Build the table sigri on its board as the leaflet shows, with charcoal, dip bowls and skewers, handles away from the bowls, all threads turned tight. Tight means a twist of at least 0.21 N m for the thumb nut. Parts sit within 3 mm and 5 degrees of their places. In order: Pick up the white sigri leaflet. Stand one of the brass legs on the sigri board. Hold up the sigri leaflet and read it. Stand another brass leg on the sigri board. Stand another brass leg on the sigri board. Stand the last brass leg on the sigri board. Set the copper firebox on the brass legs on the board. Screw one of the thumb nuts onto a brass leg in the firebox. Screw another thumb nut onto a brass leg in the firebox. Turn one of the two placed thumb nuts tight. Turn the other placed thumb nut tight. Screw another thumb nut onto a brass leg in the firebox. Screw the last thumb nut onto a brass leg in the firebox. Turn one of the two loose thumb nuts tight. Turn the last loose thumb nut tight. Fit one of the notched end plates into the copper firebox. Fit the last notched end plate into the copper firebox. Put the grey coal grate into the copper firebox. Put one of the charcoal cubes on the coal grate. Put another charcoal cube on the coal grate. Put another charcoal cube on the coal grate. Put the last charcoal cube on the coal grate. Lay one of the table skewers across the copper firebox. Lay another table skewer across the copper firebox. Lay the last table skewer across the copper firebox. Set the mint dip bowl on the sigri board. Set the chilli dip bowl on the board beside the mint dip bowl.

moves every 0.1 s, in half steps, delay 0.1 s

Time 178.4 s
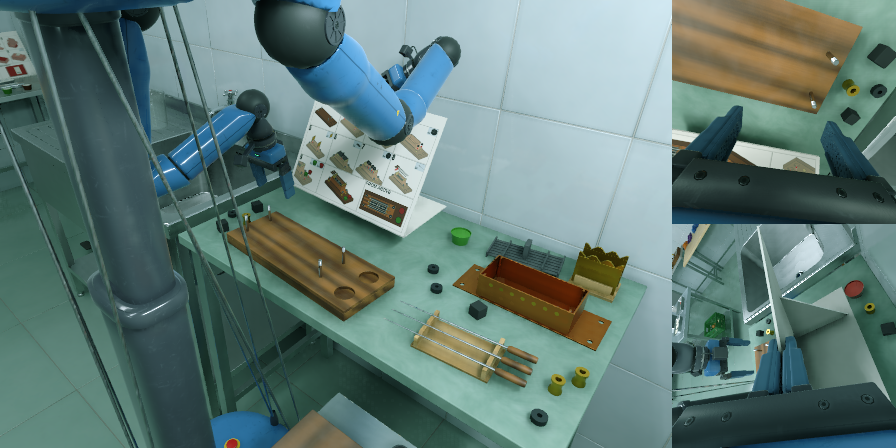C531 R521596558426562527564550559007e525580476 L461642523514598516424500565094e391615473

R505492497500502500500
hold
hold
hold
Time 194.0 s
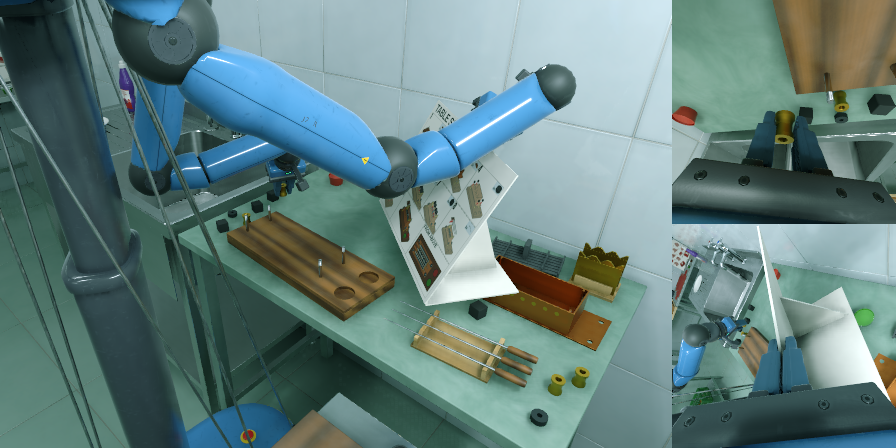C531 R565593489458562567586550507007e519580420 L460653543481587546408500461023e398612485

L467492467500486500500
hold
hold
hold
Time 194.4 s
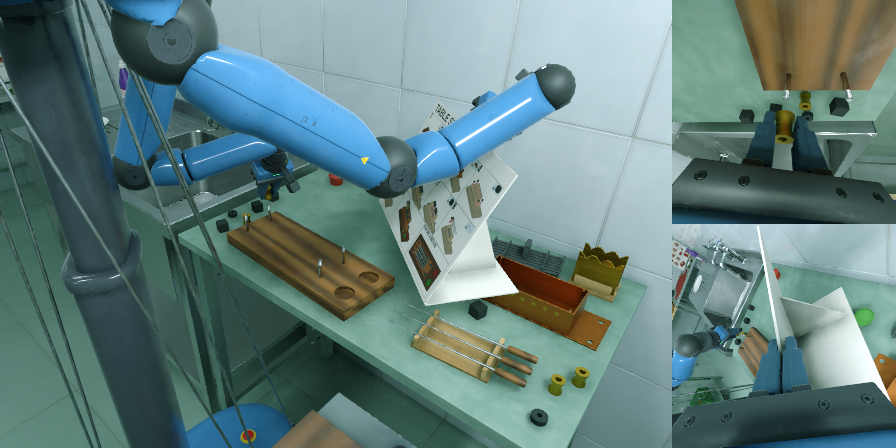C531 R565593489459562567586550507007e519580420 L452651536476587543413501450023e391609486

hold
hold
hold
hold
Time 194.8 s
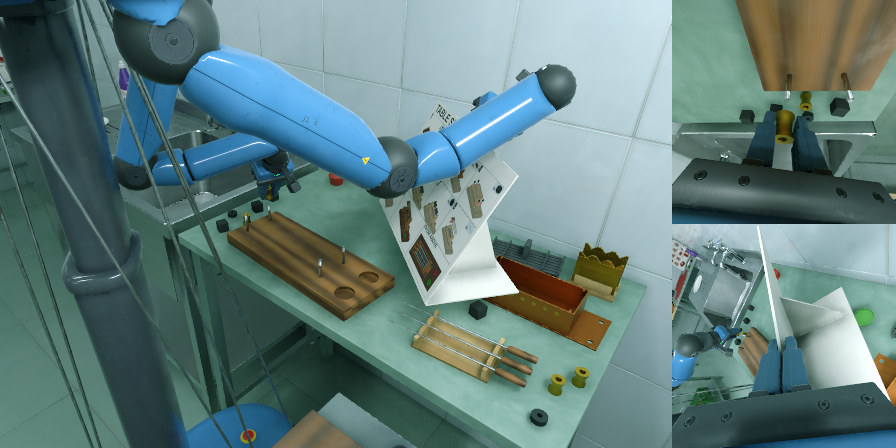C531 R565593489459562567586550507007e519580420 L453651536475587543413500450023e391609486

L501516496500500502500
L501530494
L501530496
L500526498
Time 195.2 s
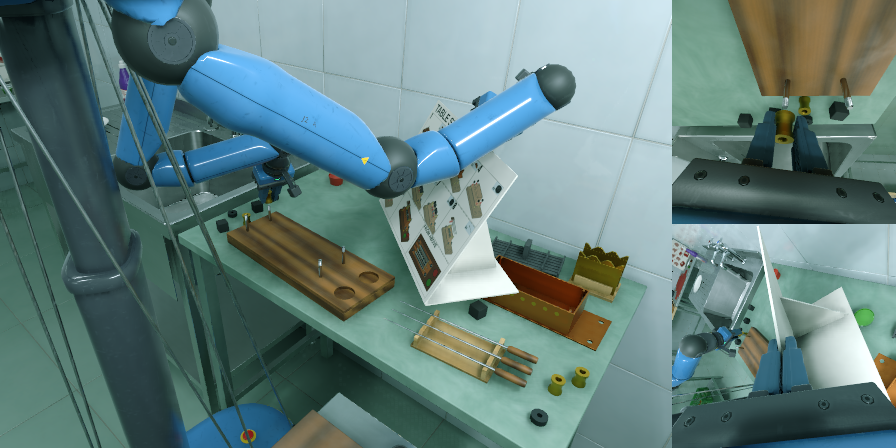C531 R565593489459562567586550507007e519580420 L453655535475587543413499450023e391609486

L498536500
L498548500
L498548500
L500540498500500500510
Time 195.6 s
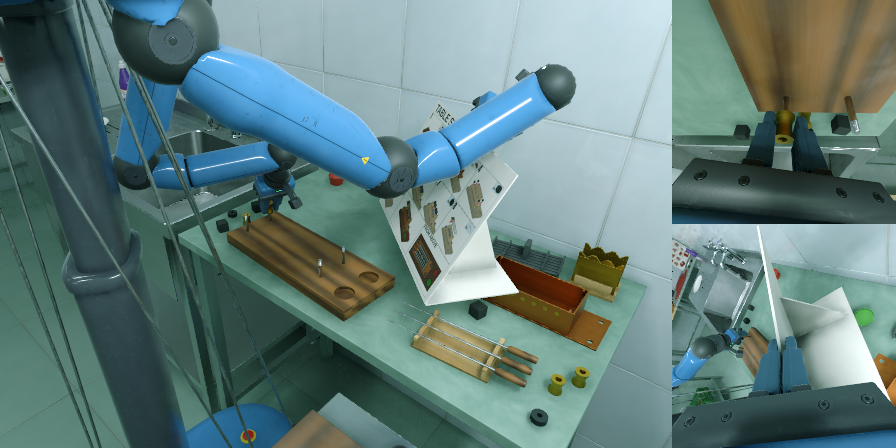C531 R565593489459562567586550507007e519580420 L453664535475587543413499450023e391609486

L500522498
hold
hold
hold
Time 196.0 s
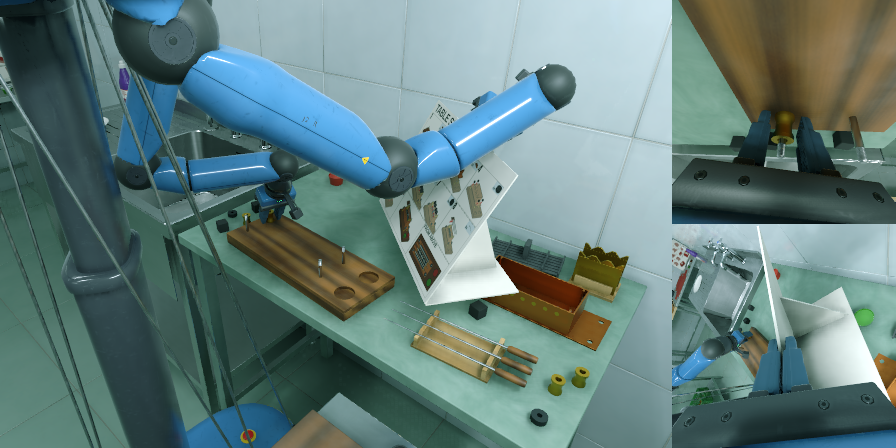C531 R565593489459562567586550507007e519580420 L453669535474586543413499450033e392609487

hold
hold
L498476500
L500454500
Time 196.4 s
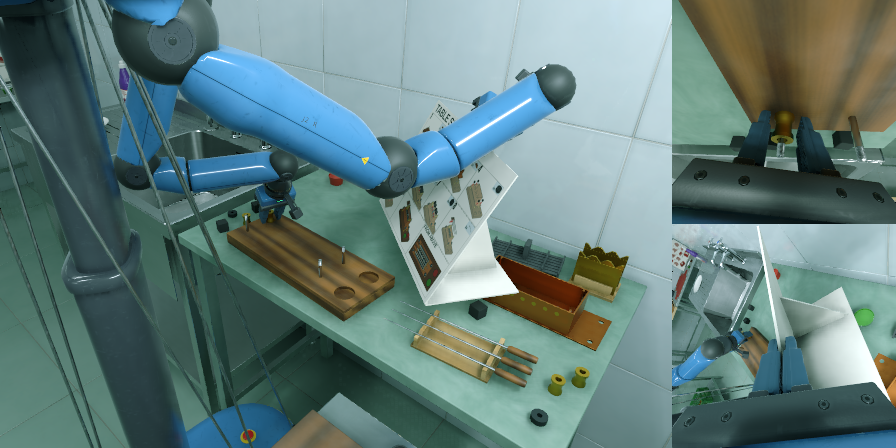C531 R565593489459562567586550507007e519580420 L453668535474587543413499450033e392609487

L509446498495506497500
L519448496489512495505
L532462494483520492500
L546480491478528490509
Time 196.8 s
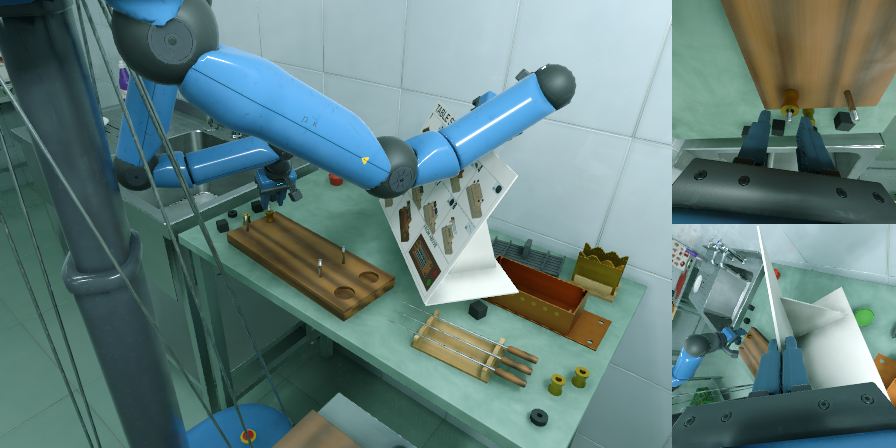C531 R565593489459562567586550507007e519580420 L456657534480590539410499456033e392609486

L548488489476530490500
L542492490477528492500
L524496495486516497500
L506498499
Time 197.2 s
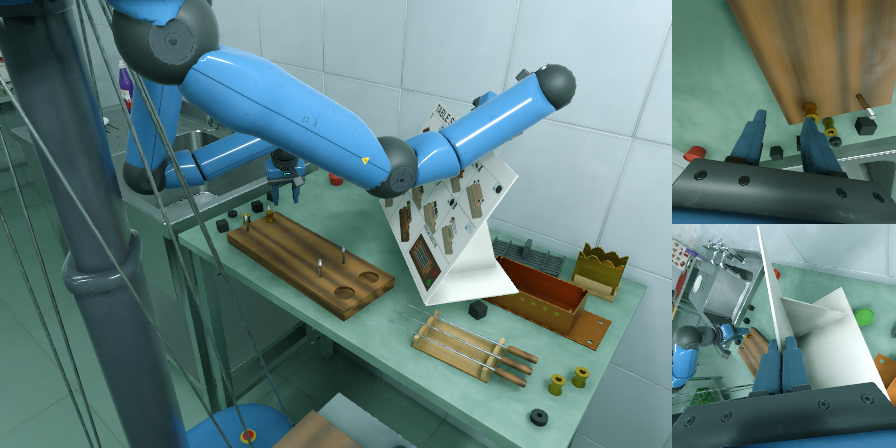C531 R565593489459562567586550507007e519580420 L466655532493596526403499476042e397611484

hold
L498498500500500498500
hold
L500500500
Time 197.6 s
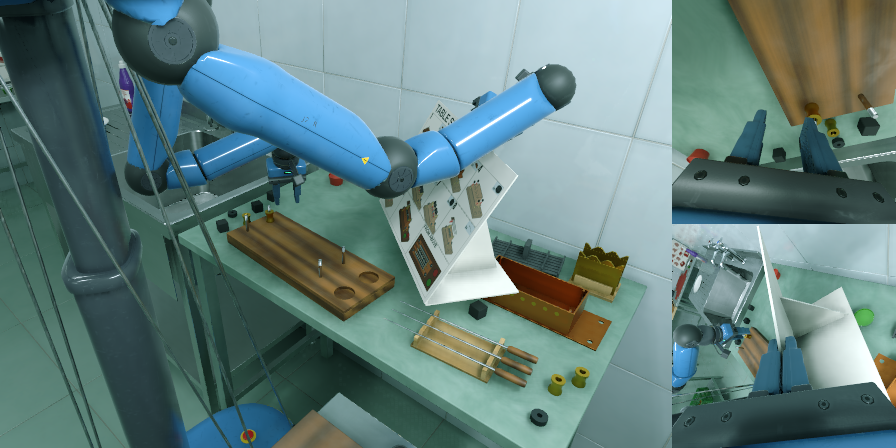C531 R565593489459562567586550507007e519580420 L466654532494596526403500477042e398611484

hold
hold
L500500500
L500502500
hold
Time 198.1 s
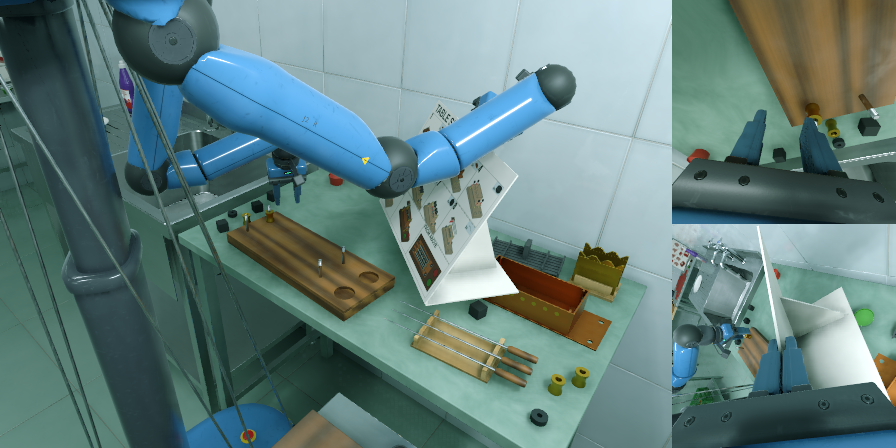C531 R565593489459562567586550507007e519580420 L466655532494596526403500477042e398611484

hold
hold
B500500503
B502498512
B503496525
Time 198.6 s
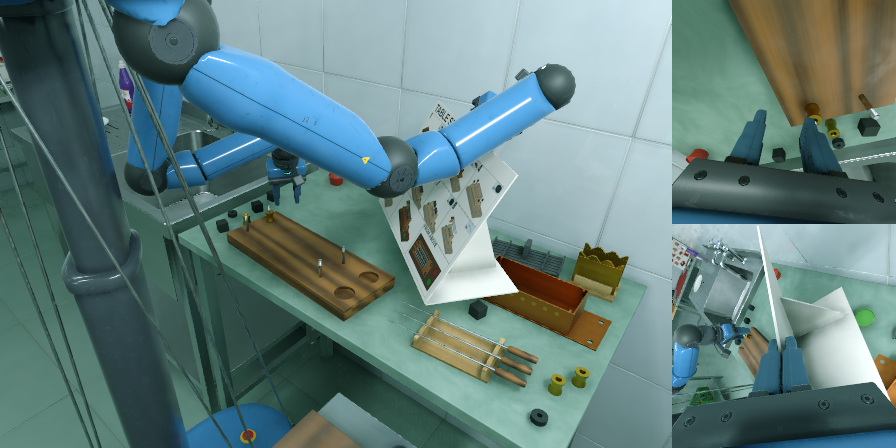C531 R565593490458562567586550508007e519580421 L465655533494596526403500476042e398611484

B505494537
B506492548
B508491558
B509490566
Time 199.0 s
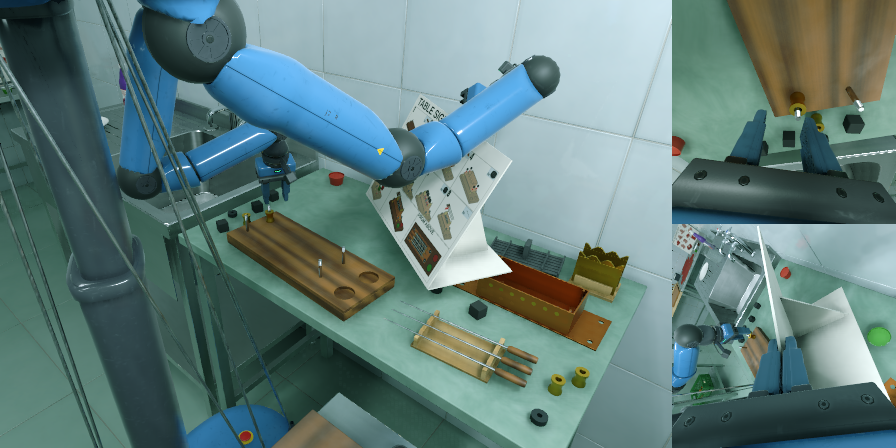C531 R560593506450562561584550519007e523580430 L456655535490596525407500464042e396611479

B509489570
B509489573
B510490572
B510490570
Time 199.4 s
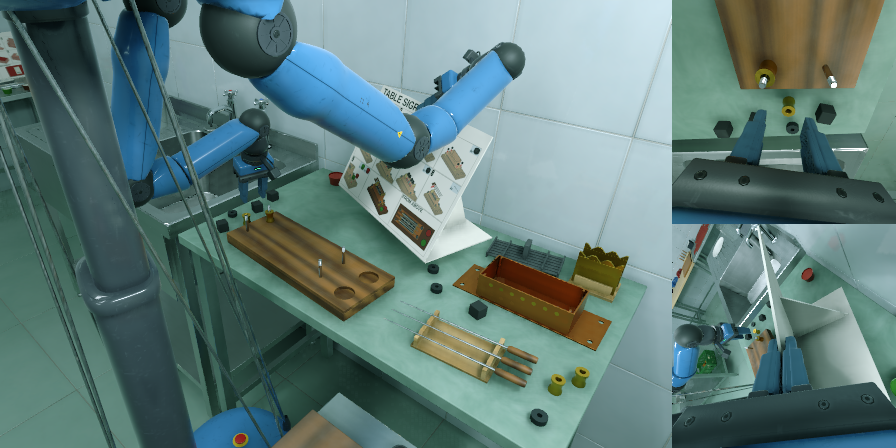C531 R548593532438562548578550537007e528580449 L440655538485596522417500444042e393611470

B509490565
B507491558
B506492549
B505494538
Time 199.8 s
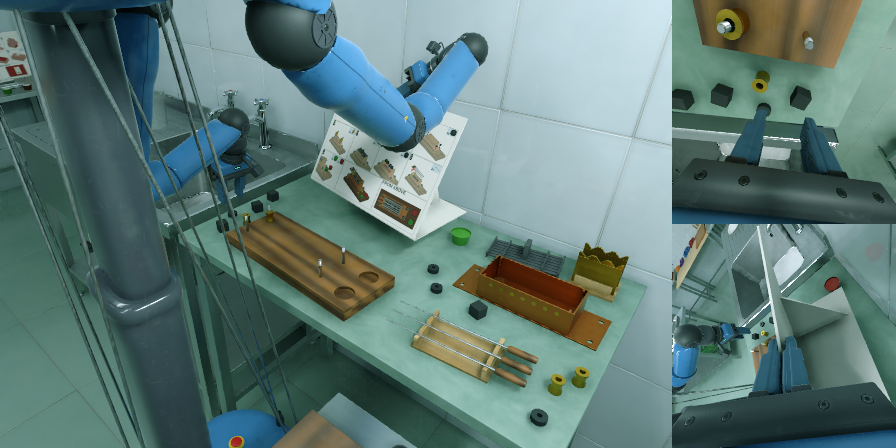C531 R533593552430562535570550551007e529580468 L425655537481596519429500429042e393611461

L499498498 B503496526
B501498512
hold
hold
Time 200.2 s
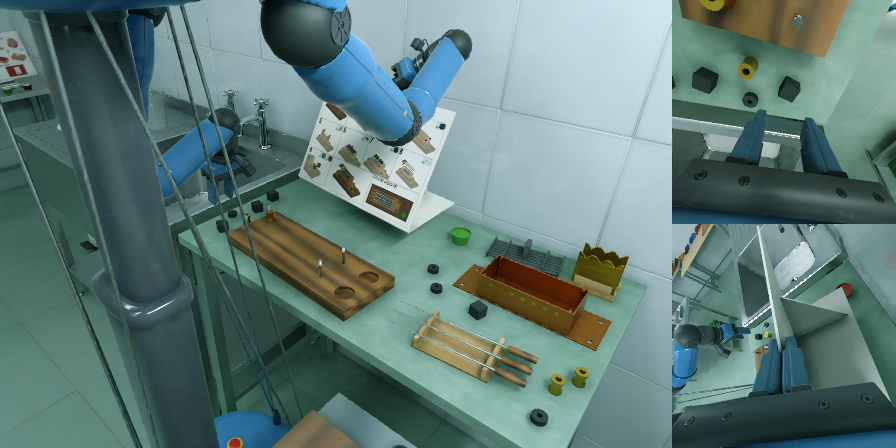C531 R526593558428562531566550556007e528580475 L421655536480596517434500425042e393611457

R486516499498496501500
R471538501495494503500
R460554505495492505500
R455562506493490504500
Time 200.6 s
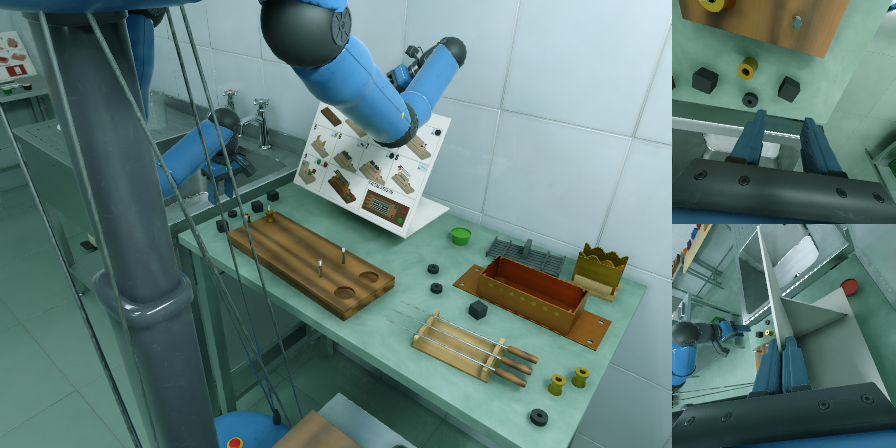C531 R522599558426561527564552557007e527581475 L421655536480596518434500425042e393611457

R460556505493490504500
R468542503495494503500
R484522500496496501500
hold
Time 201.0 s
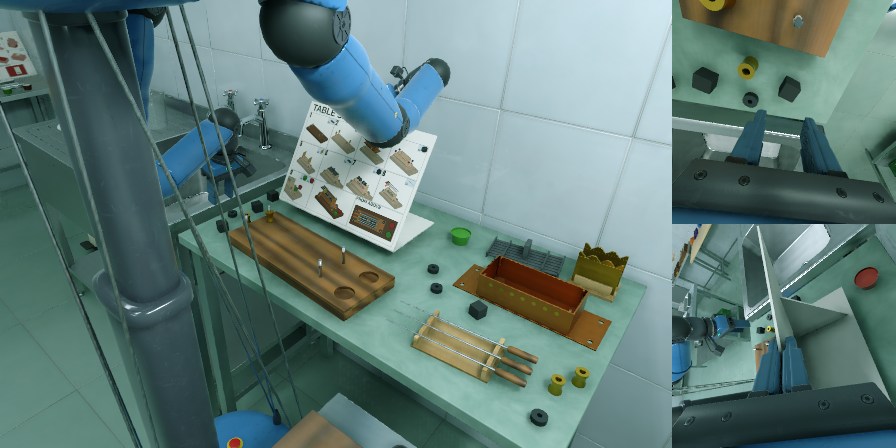C531 R514611560423560520559556559007e523582477 L421655536480596518434500425042e393611457

R500496498
hold
hold
hold
hold
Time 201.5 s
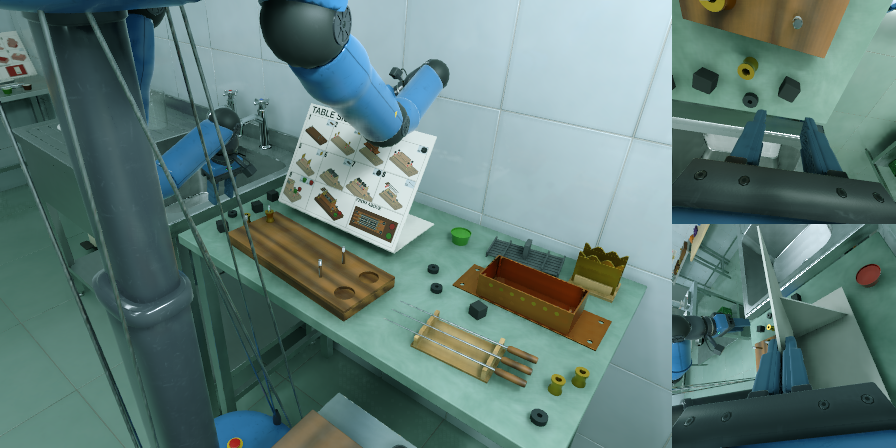C531 R514611559423561519559556559007e523581477 L421655536480596518434500425042e393611457

R498496500
hold
R500498500
hold
hold
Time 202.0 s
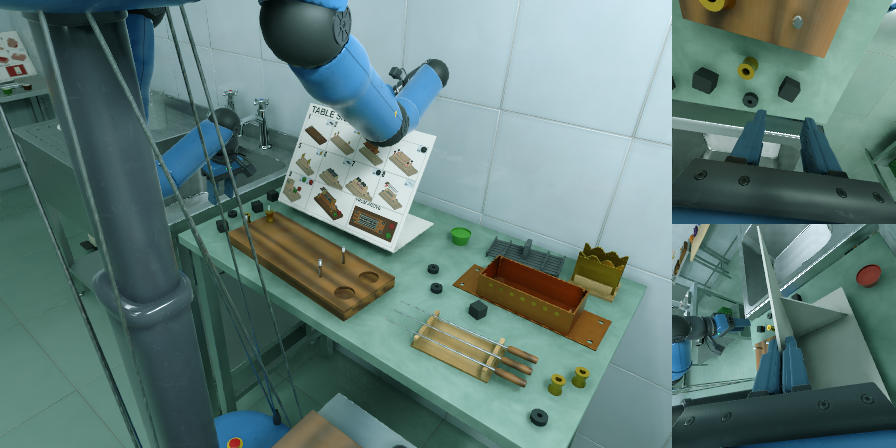C531 R514611560423560519558556559007e523581477 L421655536480596518434500425042e393611457

R500512500
R500526500500500500500
R500528500
R500522498
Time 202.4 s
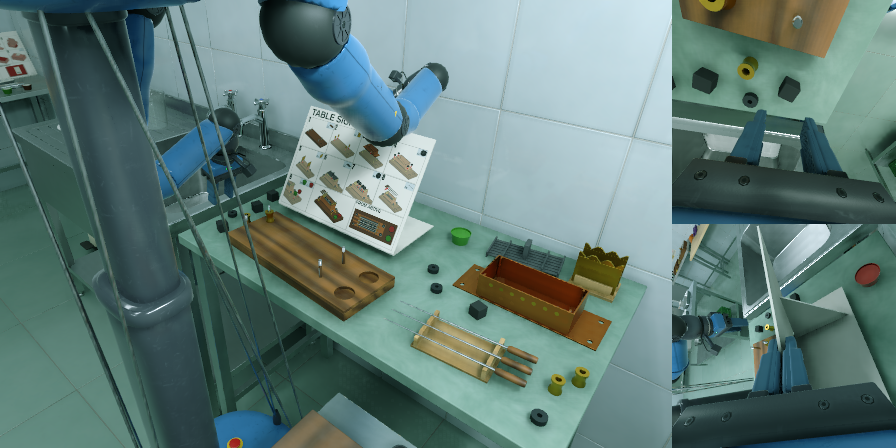C531 R514614560423560520559556559007e523581477 L421655536480596518434500425042e393611457

R500516498
R500514498500500500533
R500508500
hold
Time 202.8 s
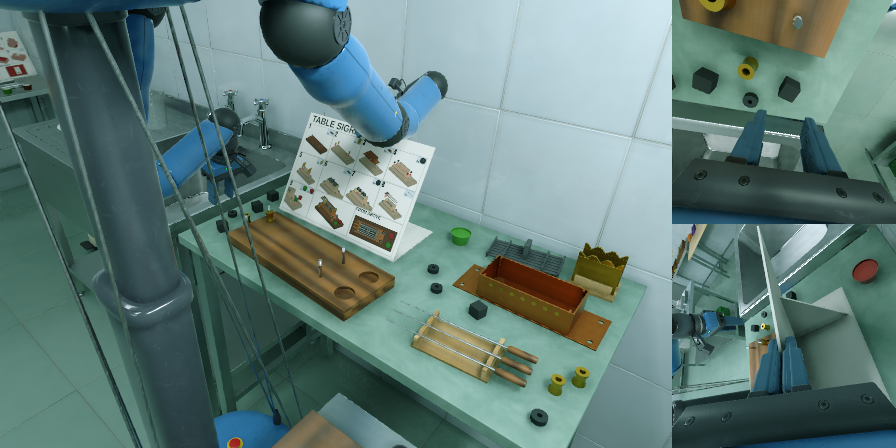C531 R514618560423561520559555559007e523581477 L421655536480596518434500425042e393611457

hold
hold
hold
R499500498
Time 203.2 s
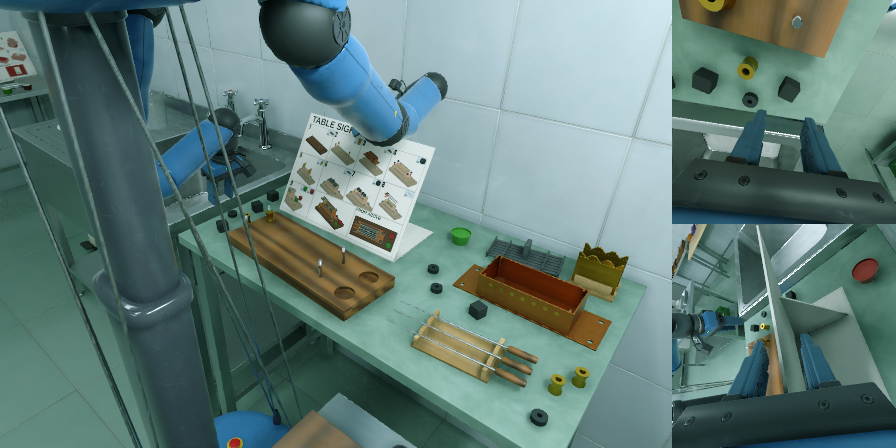C531 R514619560423560520559556559040e523581477 L421655536480596518434500425042e393611457

hold
hold
hold
hold
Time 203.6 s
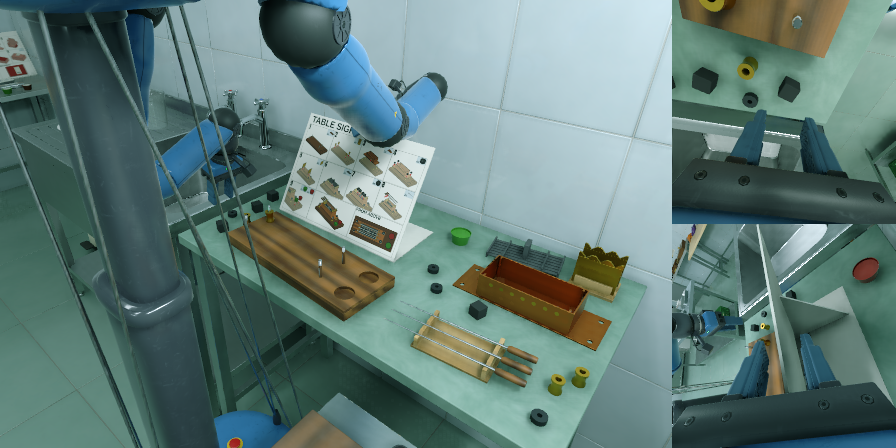C531 R514619560423560520559556559040e523581477 L421655536480596518434500425042e393611457

R515486497
R531474493
R535470490
R533474492
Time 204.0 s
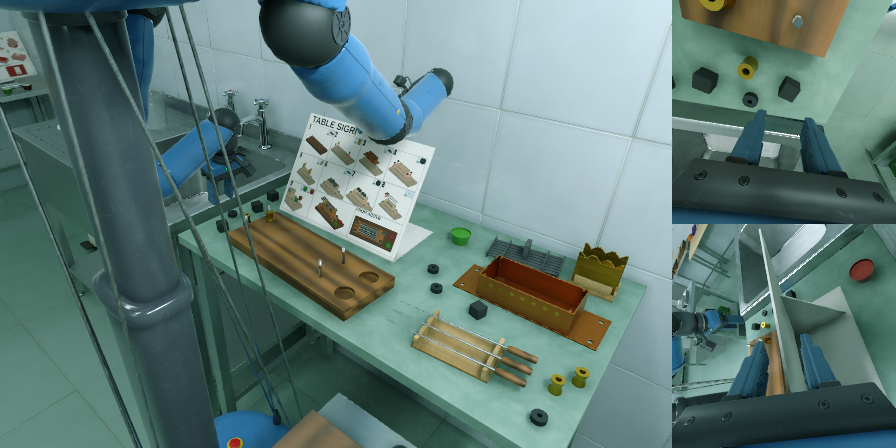C531 R518615559423561520559556559040e524580477 L421655536480596518434500425042e393611457

R520484495
hold
R498498500
hold
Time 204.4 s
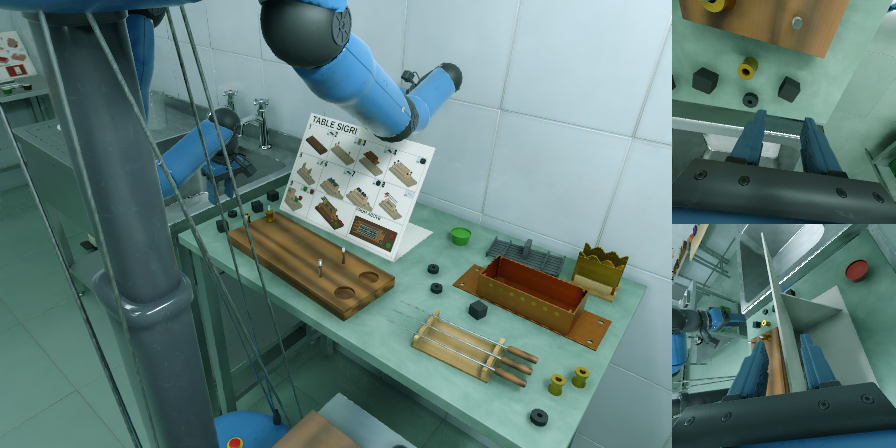C531 R522612558423560520559556559040e527579477 L421655536480596518434500425042e393611457

R500494500 L502502500498502500500
R509472496501500496500 L516512510493510494500
R525450492504500493500 L533524518489518487500
R556460483508500485500 L543534525483526484500
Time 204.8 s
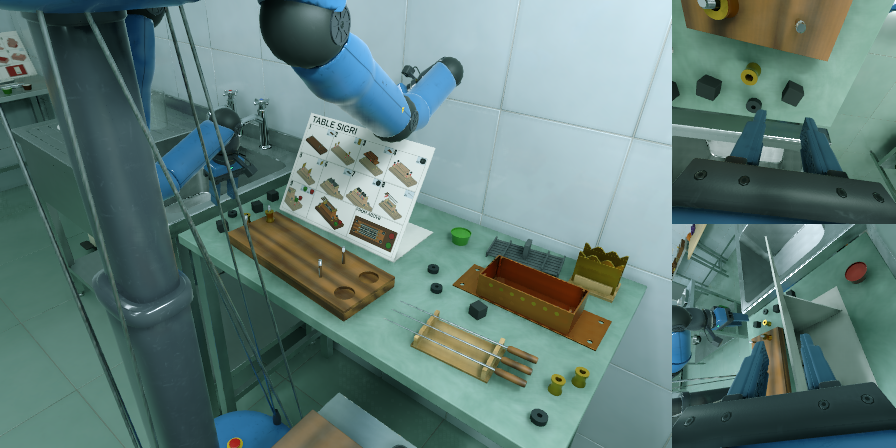C531 R523608557424562520560554559040e527579477 L423657537484598515430500429042e394612458

R585482473512502478500 L549536528481530483500
R596500470512502474500 L545532525481526485500
R598512468514500475500 L536526519484522488500
R596514468516500475500 L520514511492512492500
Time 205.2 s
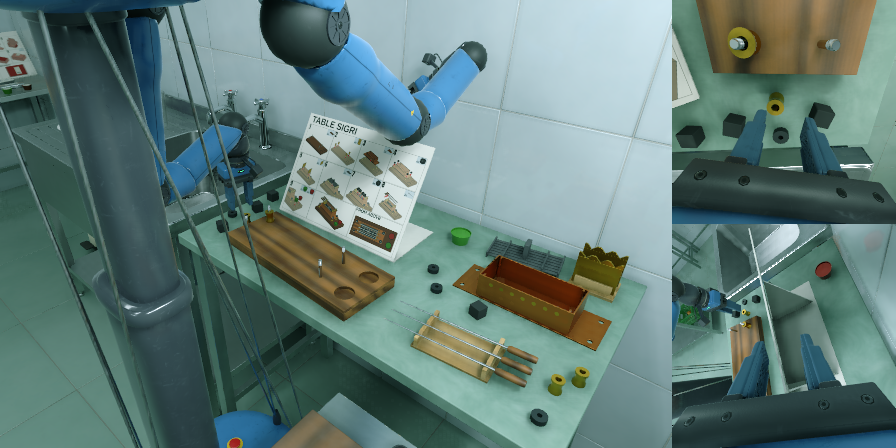C531 R542605552436572527568537563040e532579473 L433665543498600503417500444042e401615468

R596514470516502475500 L506504501
R596512470516502475500 L499500498500500500500
R594512467518502476500
R597516466518502476500 L500498500
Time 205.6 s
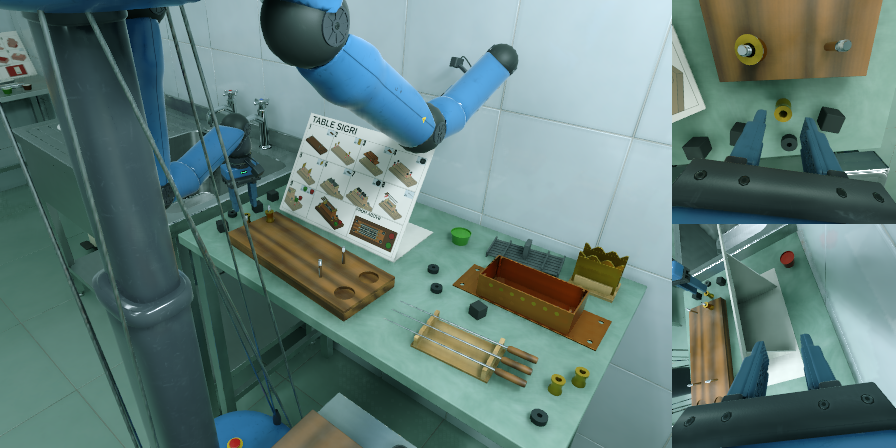C531 R564608545450578537574515566040e539580467 L435666544500600501415500447042e402616471

R598518462516500477503
R594520453510498476500
R590522442507496473500
R583524432501492469500
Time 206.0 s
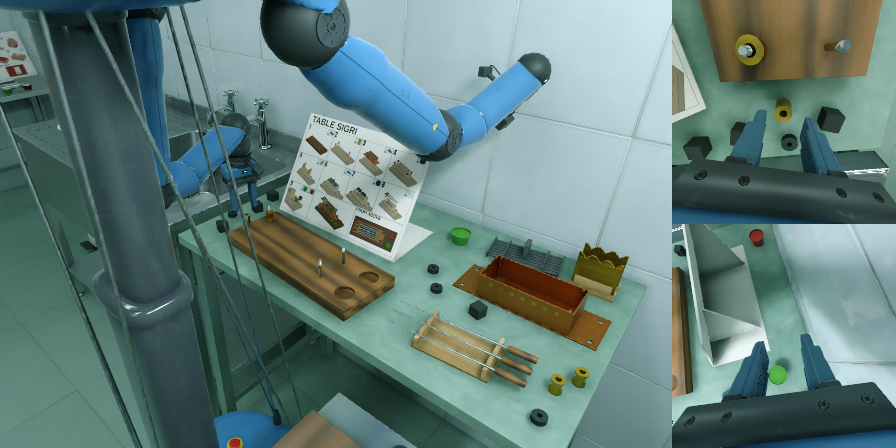C531 R585612535465582545574495567041e545581460 L435666544500600501415500447042e403616471

R576524424496490466500
R571524419494488466500
R568526416492486465500
R567528418494486464500
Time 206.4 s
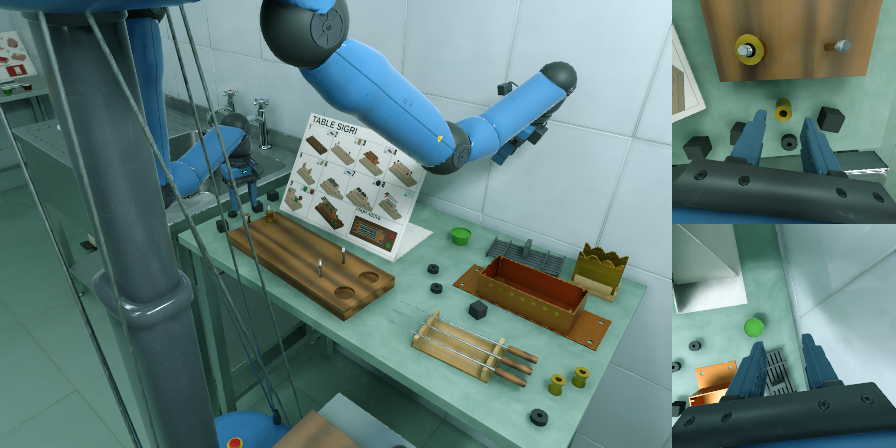C531 R602618518483589541565478573043e547584452 L435666544500600501415500447042e403616471

R569528418497486462500
R570526416497484462500
R569524418499482463500
R569524420501480463500
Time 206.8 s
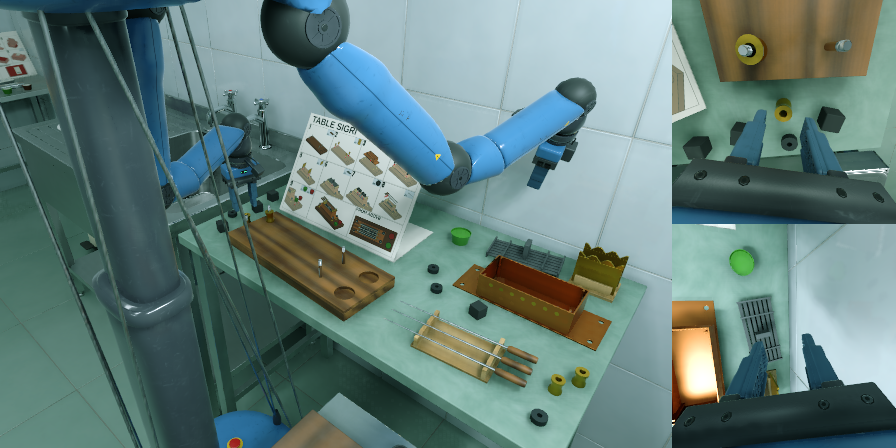C531 R618624499505592539547464581043e546590443 L435666544500600501415500447042e403616471

R569522420501480463500
R569522420503480464500
R565522419505478464500
R556522415504476468500
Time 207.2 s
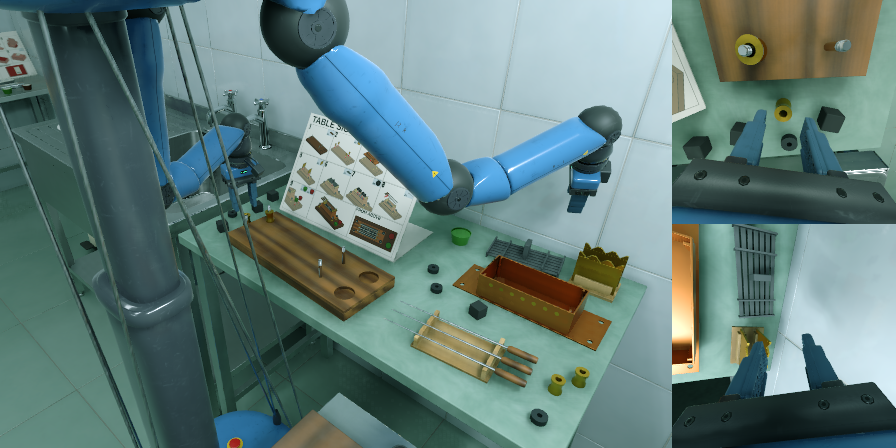C531 R633629481523587543521453585043e546595433 L435666544500600501415500447042e403616471

R543520410502474474500
R518518401496472485500
R492514397489470495500
R469510400483472504500
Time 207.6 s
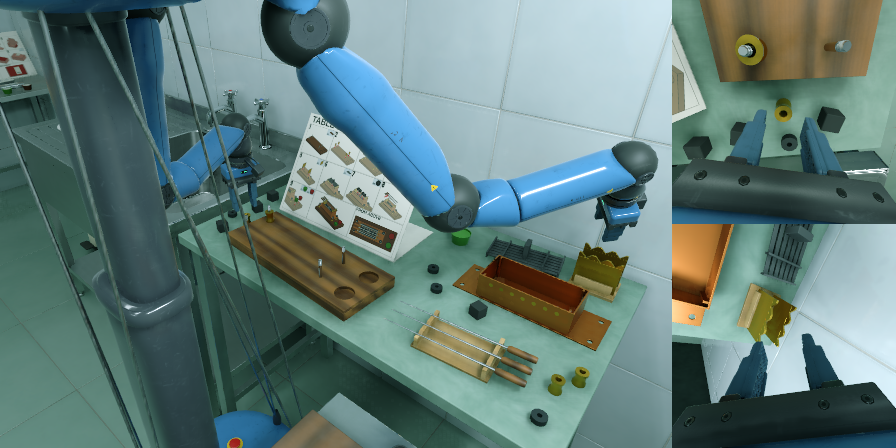C531 R640634460527584547495452588043e546597422 L435666544500600501415500447042e403616471

R452508400477474509500
R444506402474474512500
R444504402470474513500
R444504400469474511500
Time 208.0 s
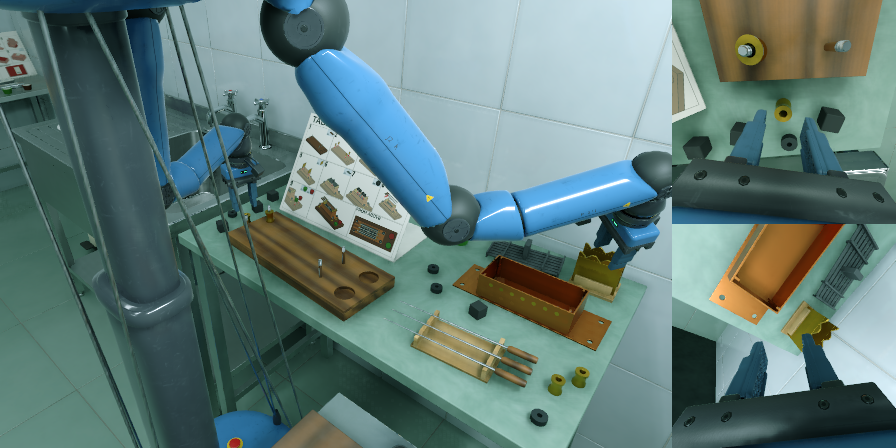C531 R630636437513592537479466592043e545598415 L435666544500600501415500447042e403616471

R444506400469474509500
R444508400469472507500
R446514400470472505500
R452536410470474503500
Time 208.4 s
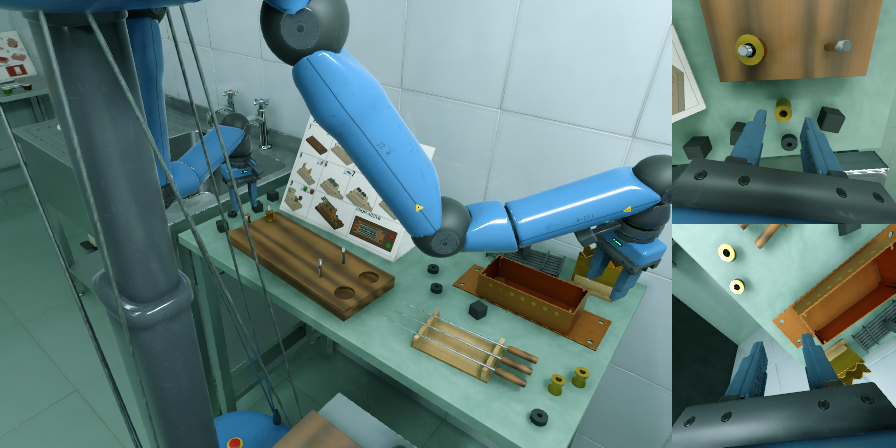C531 R618637415503599516461486591043e541601410 L435666544500600501415500447042e402616471

R460558426475478502500
R475580451483486502500
R487596476489492502500
R494592490
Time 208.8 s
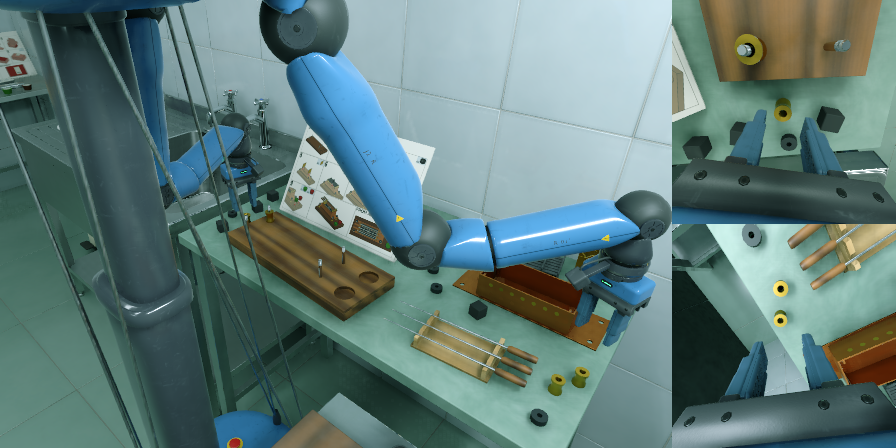C531 R611652401500600501448499585043e533606408 L435666544500600501415500447042e403616471

R499576498
R500544500
R500512502
hold
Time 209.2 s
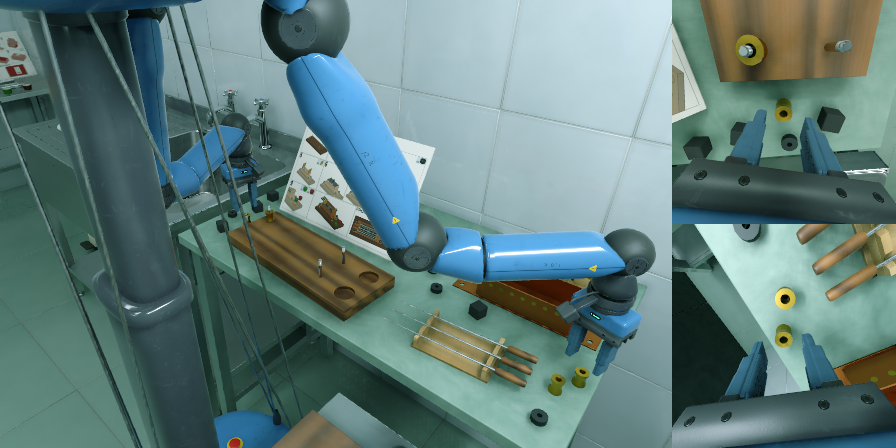C531 R610665400500600500448500585043e531607409 L435666544500600501415500447042e403616471

hold
hold
R500500500
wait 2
R500500500
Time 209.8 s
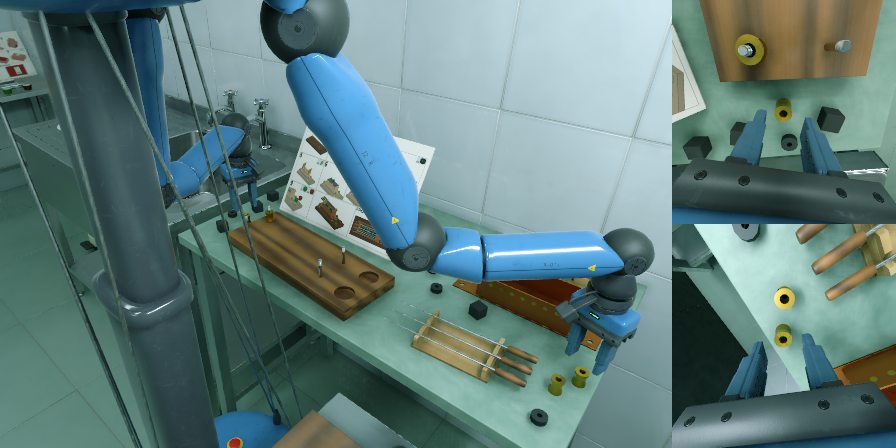C531 R610665400500600500448500585043e531607409 L435666544500600501415500447042e402616471

R502500500 L498500500
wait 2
L500500500
hold
L500514500
L502538500
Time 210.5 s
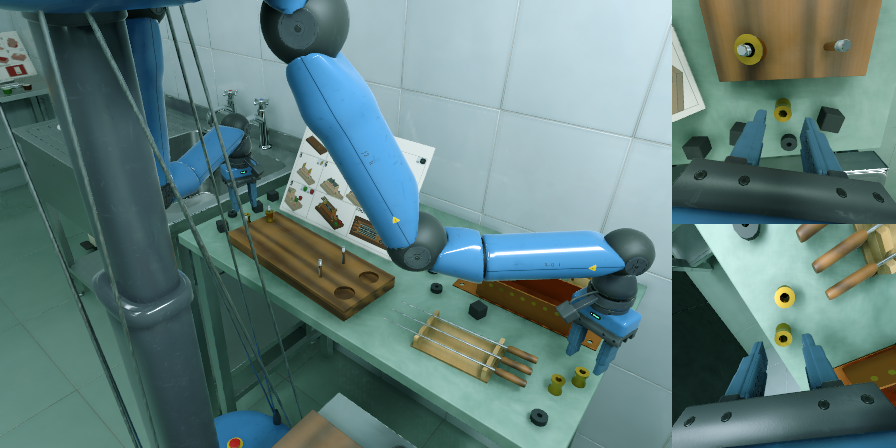C531 R611665400500600500448500585043e531607409 L435666544500600501415500447042e402616471

L504552501
L502554500
L500540500500500500476
L500518500
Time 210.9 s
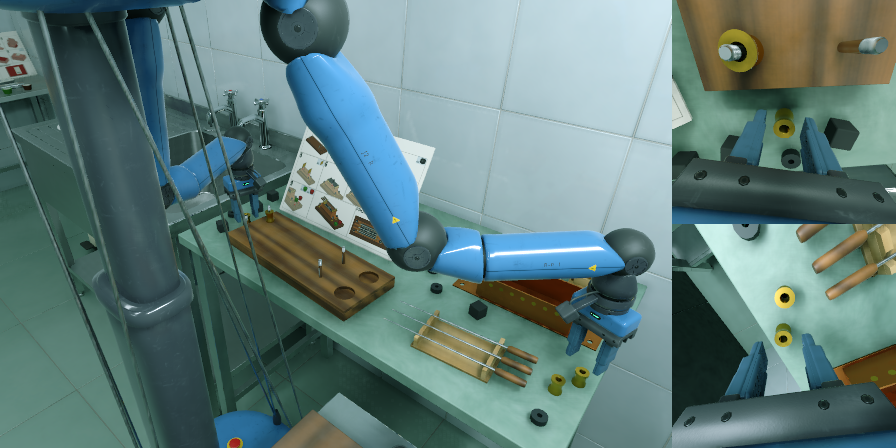C531 R611665400500600500448500585043e531607409 L435676544500600500415500447042e402616471

L500504500
hold
hold
hold
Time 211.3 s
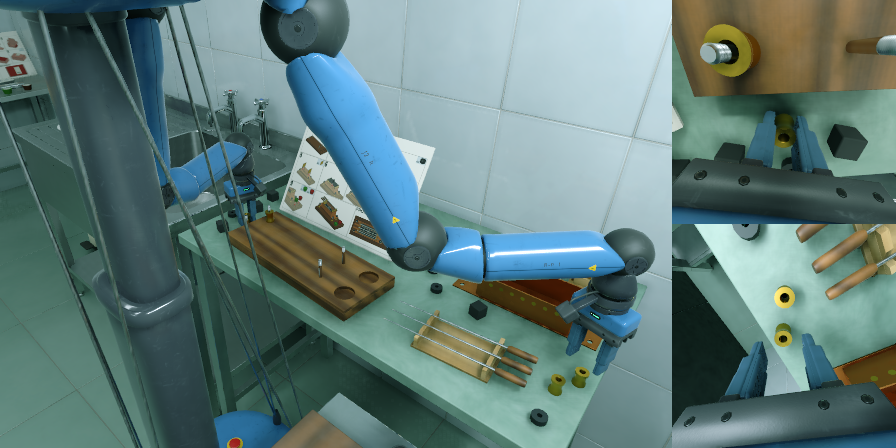C531 R611665400500600500448500585043e531607409 L435679544500600500415500447023e402616471

hold
L500500500500500500494
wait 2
L500468500
L501436496500502500500
L503422480500508500500
L508420459498514500500
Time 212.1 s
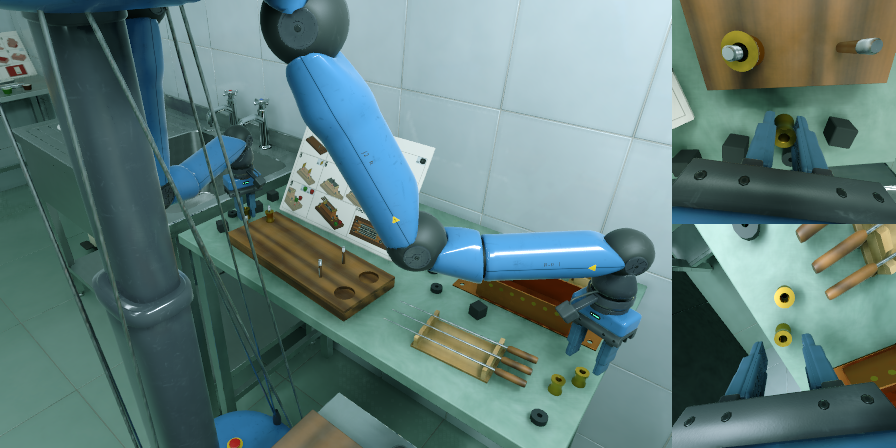C531 R611665400500600500448500585043e531607409 L435672544500600501415500448023e402616470

L512432433498524500500
L516450417500530500500
L516466419500530500500
L511476431498526500500
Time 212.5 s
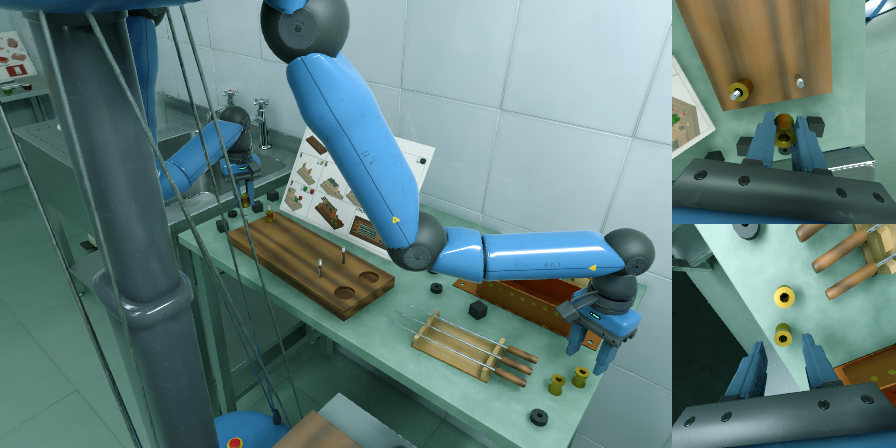C531 R611665400500600500448500585043e531607409 L438657531500600501407501463023e395614464

L506488460498516500500
hold
hold
hold
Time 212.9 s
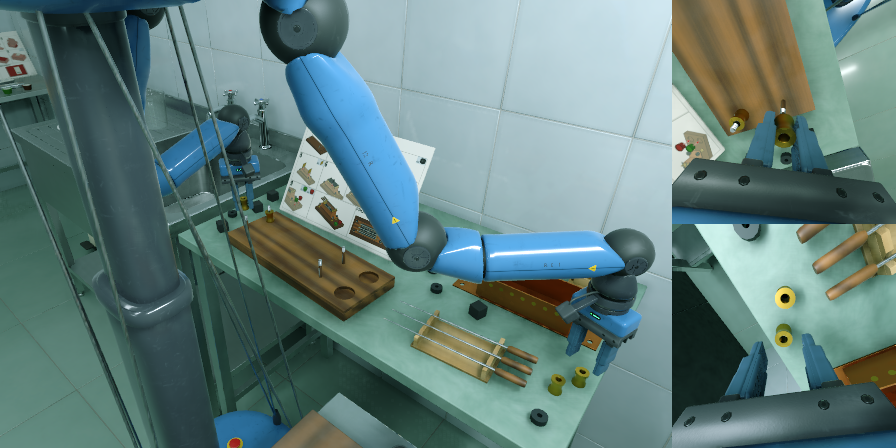C531 R611665400500600500448500585043e531607409 L439653521500600501403501475023e389612461

hold
hold
L501514496
L503530497500500502500
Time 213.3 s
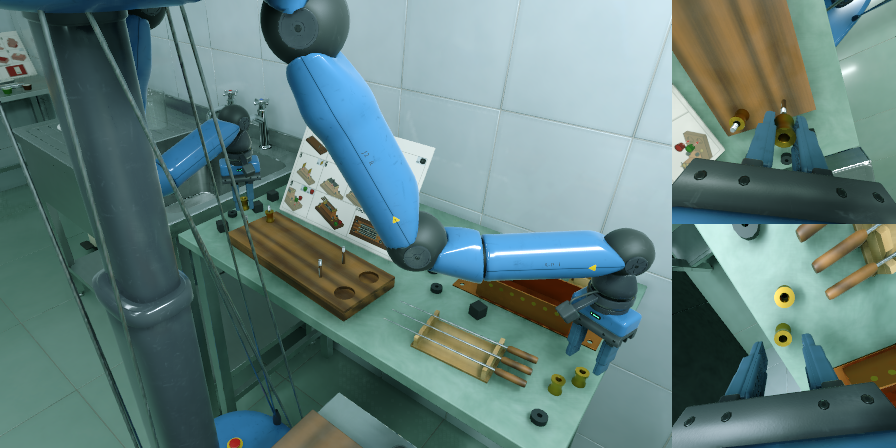C531 R611665400500600500448500585043e531607409 L439654521500600501403500475023e389612461

L502530499
L502526500
L500536500
L499548498
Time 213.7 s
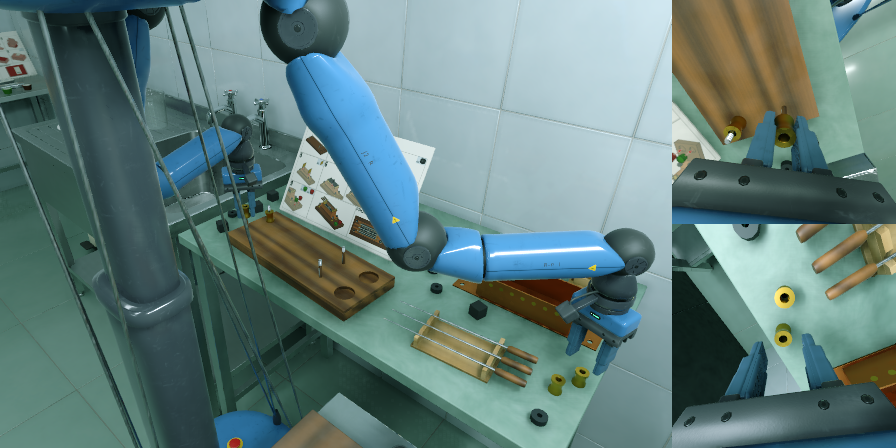C531 R611665400500600500448500585043e531607409 L440660521499600501403499475023e388612461

L500546498
L500540498500500498510
L500522498
L500506498500500500500
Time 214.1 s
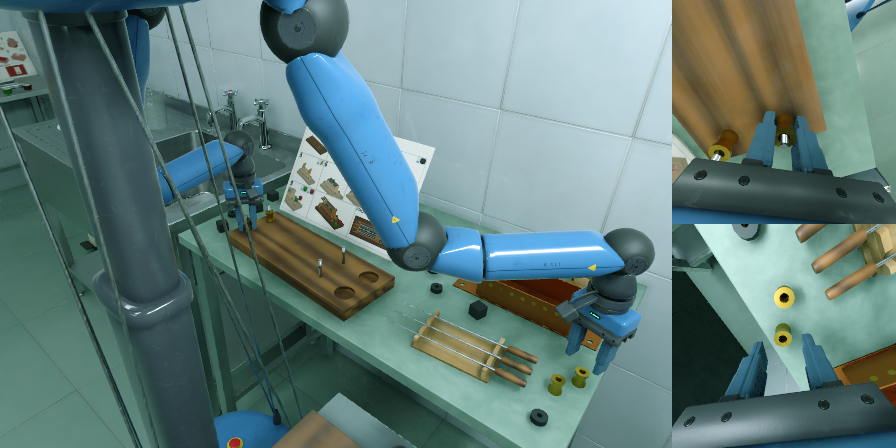C531 R611665401500600500448500585043e531607409 L440670521500600501403500475023e388611460

hold
hold
hold
hold
